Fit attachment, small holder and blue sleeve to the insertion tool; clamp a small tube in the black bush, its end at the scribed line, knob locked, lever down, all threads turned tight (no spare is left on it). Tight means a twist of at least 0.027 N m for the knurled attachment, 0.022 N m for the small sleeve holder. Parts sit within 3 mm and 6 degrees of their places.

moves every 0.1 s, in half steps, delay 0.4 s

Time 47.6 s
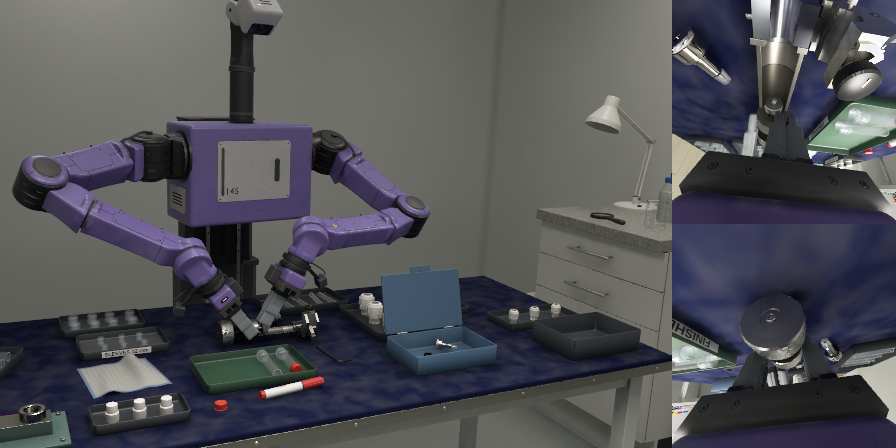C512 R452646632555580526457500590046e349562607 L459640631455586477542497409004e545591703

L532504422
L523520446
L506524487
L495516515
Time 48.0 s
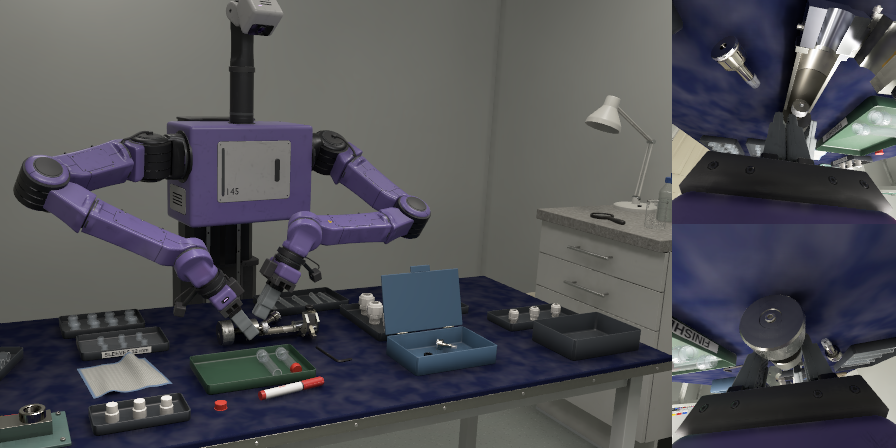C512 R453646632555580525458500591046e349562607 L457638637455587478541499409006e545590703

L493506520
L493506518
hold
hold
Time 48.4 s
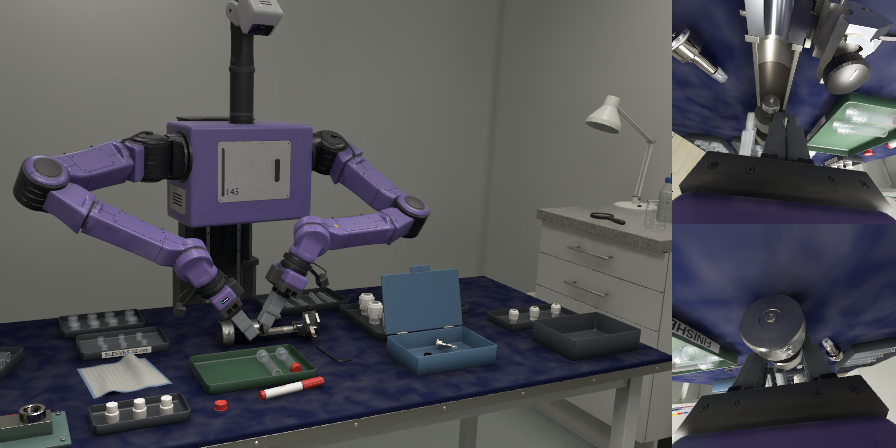C512 R453646631555580525458500591046e349562607 L460641629455587479541500409005e544590701

hold
L497502510
L498496509
L498482509e503496500
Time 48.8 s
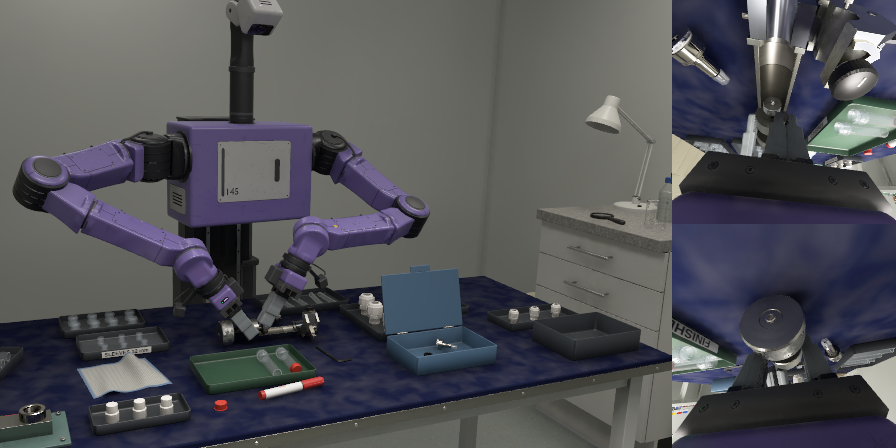C512 R453646632555580525458500591046e349562607 L460640630455587478542498409004e544590701

L501466508e507488498
L509442508503502500500e514476499
L518422510501504498526e521460497
L532402509503506497500e528440495
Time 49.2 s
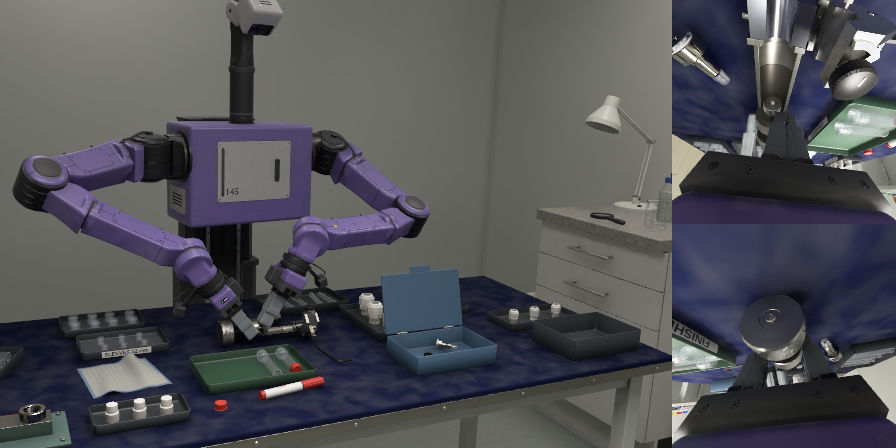C512 R453646632555580525458500591046e349562607 L460640630455587478541498409005e545590701

L544386504505510494500e531428492
L555374497507512492500e529420491
L563368494506516490500e525416490
L573374492508518488500e521418491
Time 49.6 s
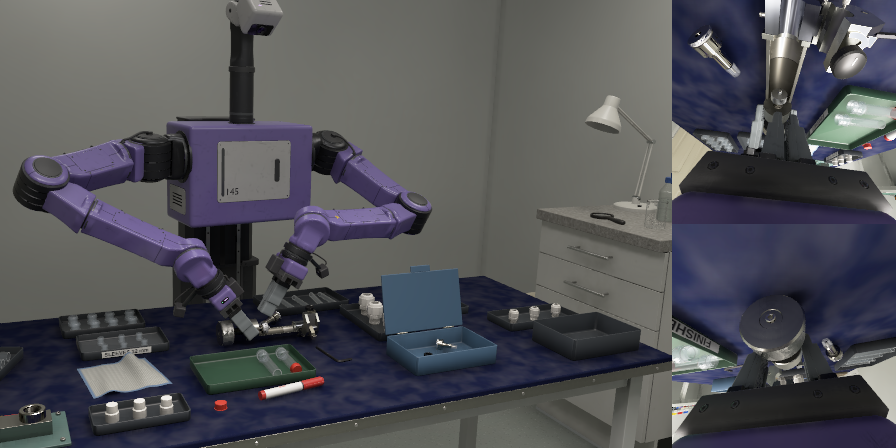C512 R453646631555580525458500591046e349562607 L461631632455587479540499408032e548585701

L583390489509520487500
L604420486510526485500
L626452485511530481500
L645478482513534479500e509458505
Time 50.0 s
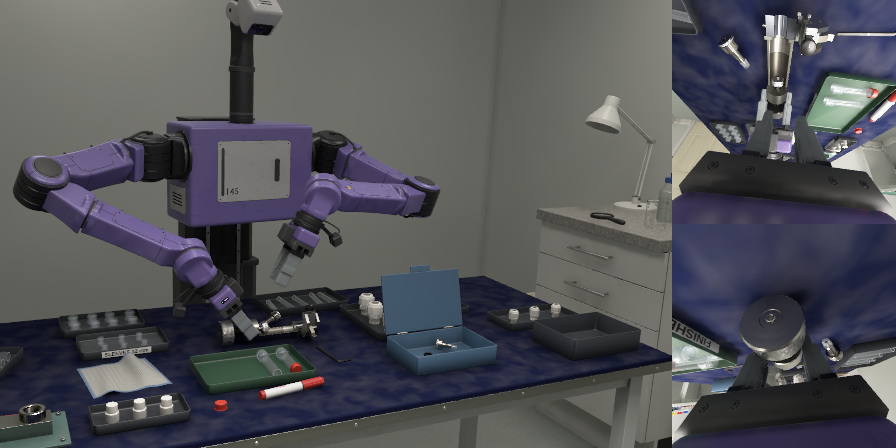C512 R453646631555580525458500591046e349562607 L470612632458589485534500406032e552572700

L653492481515536476500e504468501
L658498482515536476500e500474494
L659500481514538475500e498474493
L660502482514538475500e495474488
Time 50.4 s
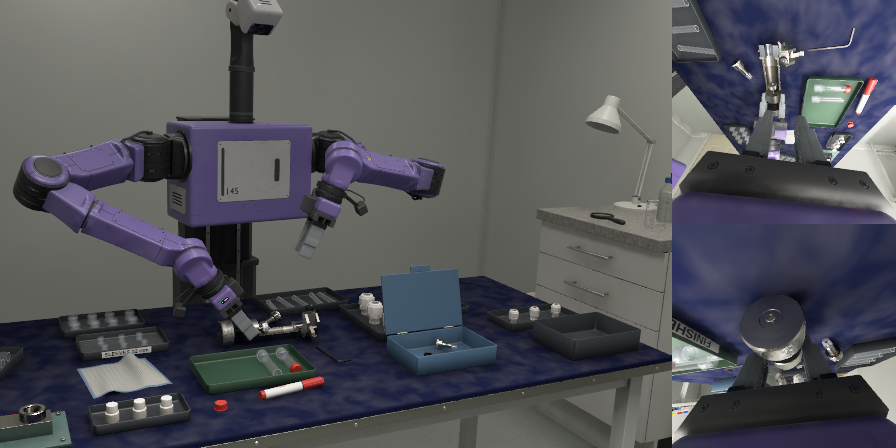C512 R453646631555580525458500591046e349562607 L486599630464593495521502402032e554562700

L662502481514538475500e490476478
L662502481515536473500e487478475
L661502478515536473500e482482472
L660502479515536473500e479488469
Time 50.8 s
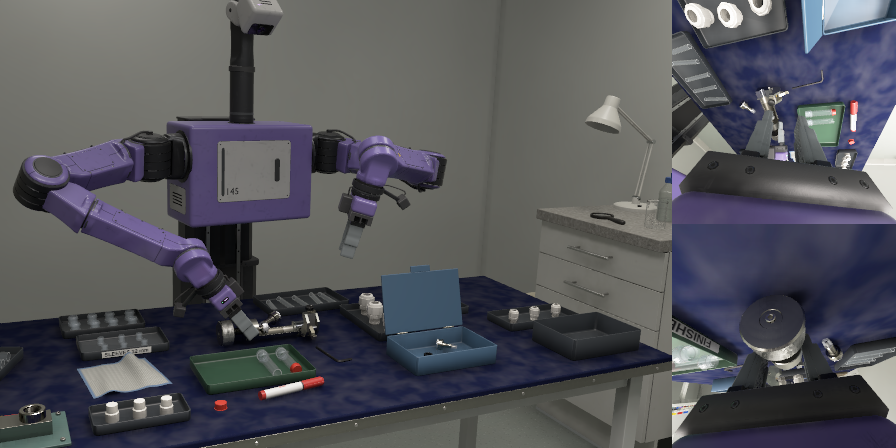C512 R453646631555580525458500591046e349562607 L510598627476597508501509400032e554558700

L657506480514536475500e476486466
L638524484511532478500
L611548485508526481500
L572588490506518487500
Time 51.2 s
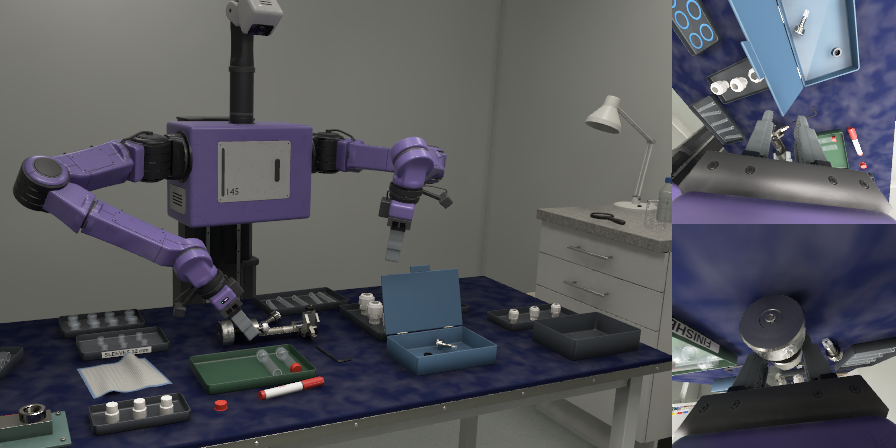C512 R453646631555580525458500591046e349562607 L536598624492598519483517403032e552555695

L539620494
L515642497e487580497
L506646500
L501626498
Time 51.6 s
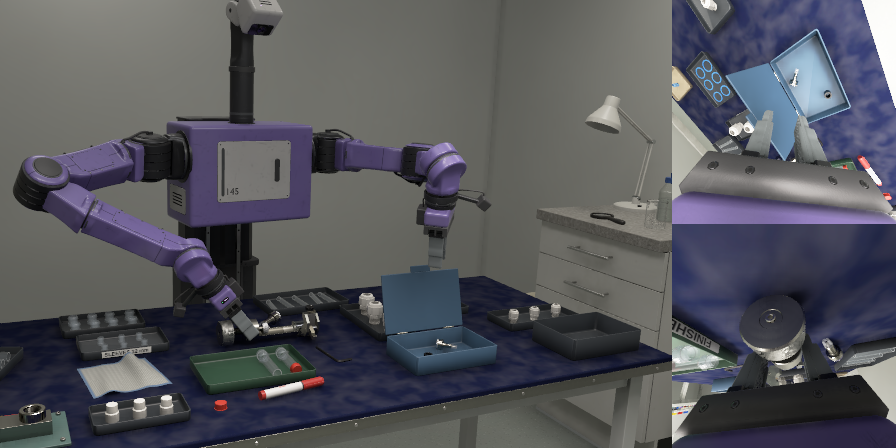C512 R453646631555580525458500591046e349562607 L557602622506597525469526408032e548556691

L500600500
L500560500
L500530500
hold
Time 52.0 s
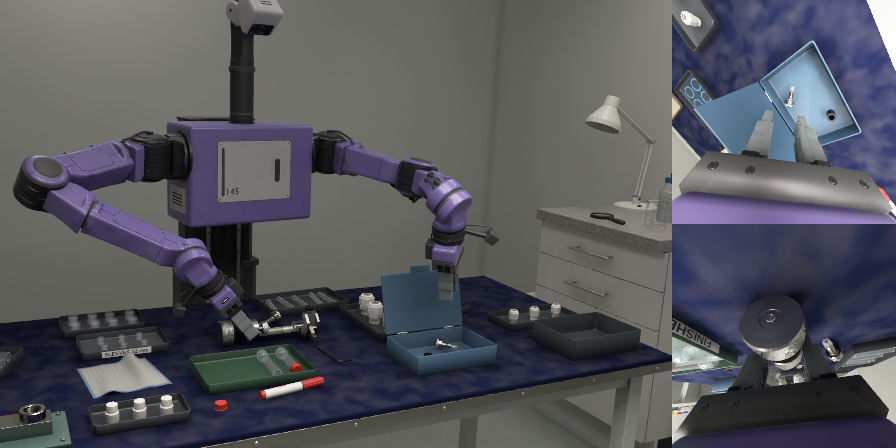C512 R453646631555580525458500591046e349562607 L560623621509596526467528410032e546568690

hold
hold
L502518504500498500500
L506536508
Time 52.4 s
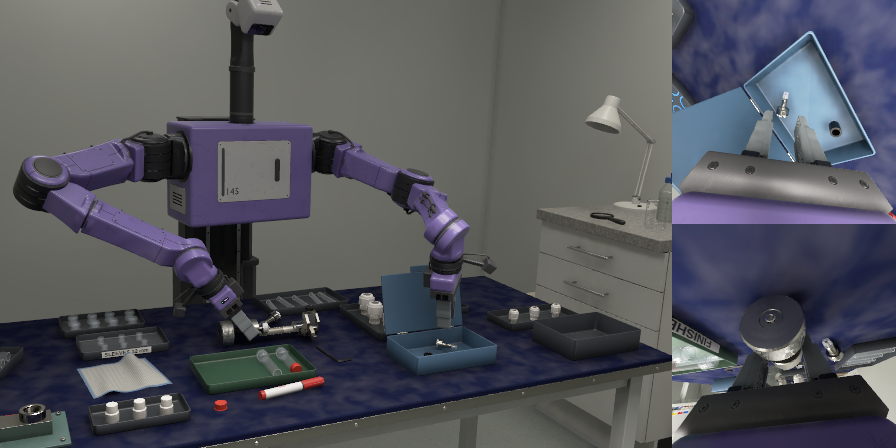C512 R453646631555580525458500591046e349562607 L560633621509596526467527410032e545571690

L507558514500496500500e496528507
L508568515500496500500e495534509
L507566516
L507554514
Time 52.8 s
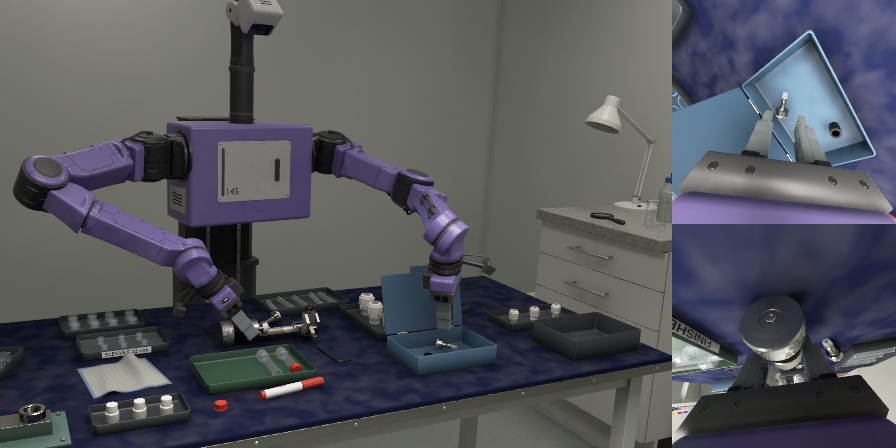C512 R453646631555580525458500591046e349562607 L560635622509596526468527409032e545572690

L505538510
L502526507
hold
L502506501
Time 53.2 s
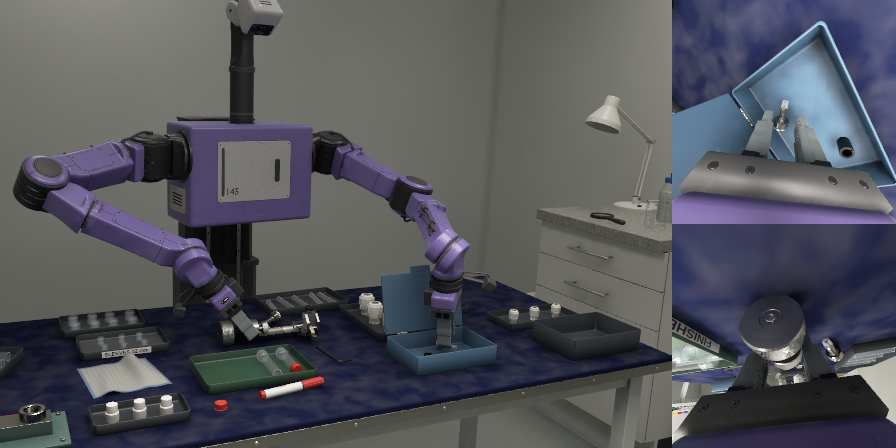C512 R453646631555580525458500591046e349562607 L561645624509596526470527409032e544576691

hold
hold
L500500500500500500487
hold
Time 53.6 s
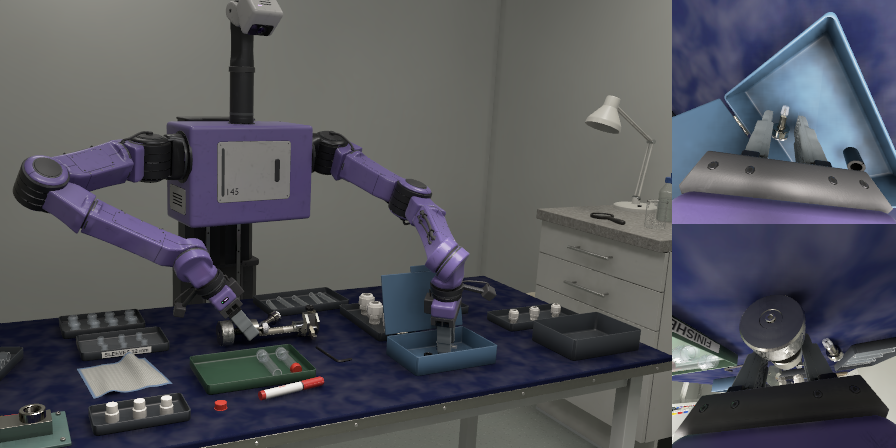C512 R453646631555580525458500591046e349562607 L562648625509596526470527409032e544578692

hold
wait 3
L500486494
L498470490
L496442483
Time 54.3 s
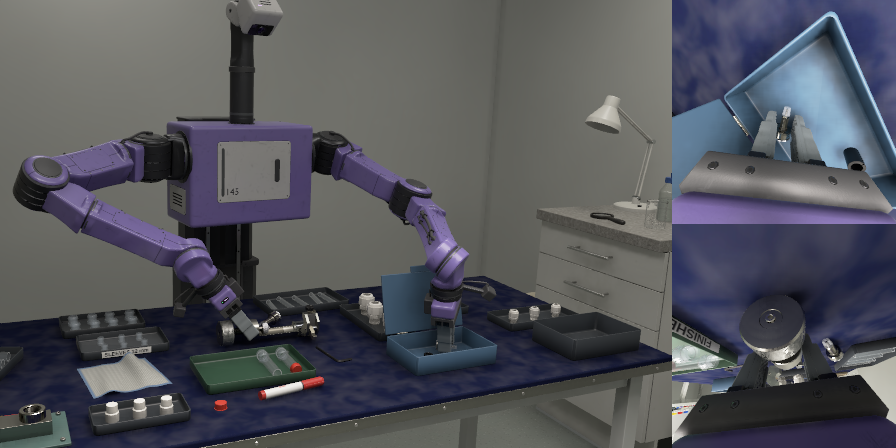C512 R453646631555580525458500591046e349562607 L561648625509596526470527409023e544578692

L494420482e504470493
L495396485e510460495
L496378489e514452499
L498366493e517438502
L498360496e514436499
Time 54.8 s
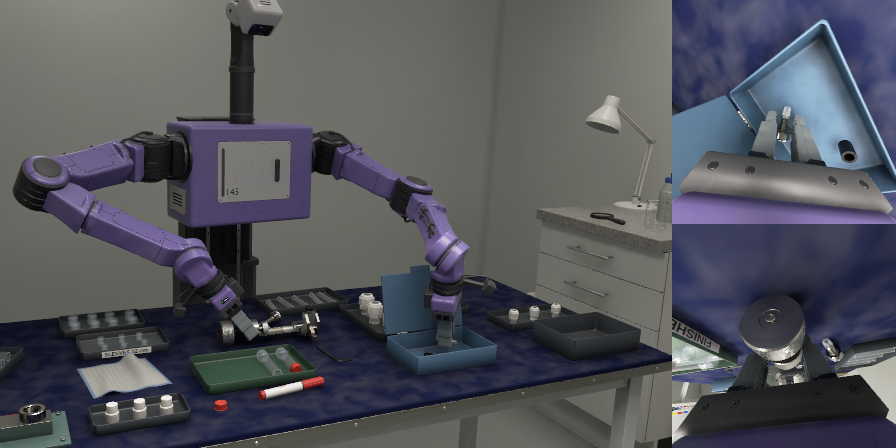C512 R453646631555580525458500591046e349562607 L561641623509596526470527409023e545574691

L497358500
L492362501500498500500
L471384506498492499500
L441414510497486500500
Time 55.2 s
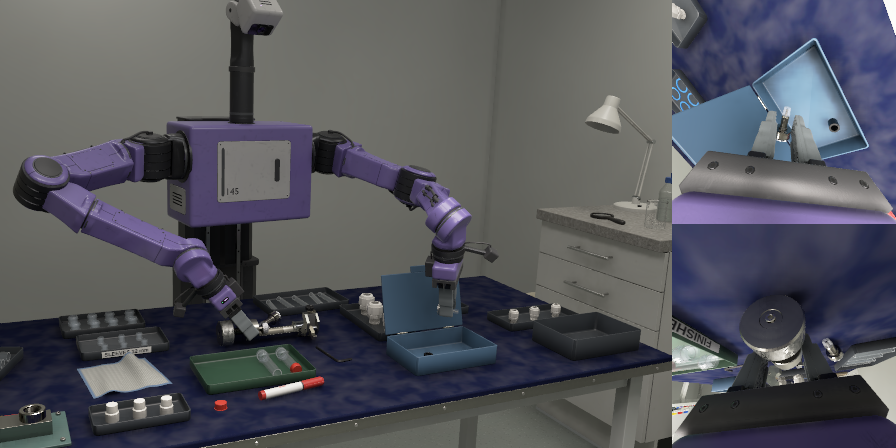C512 R453646631555580525458500591046e349562607 L560621622509596525470527409023e547566691

L406450517494478500500
L380478523493472502500e518478526
L363494527490468502500
L356500529490466502500
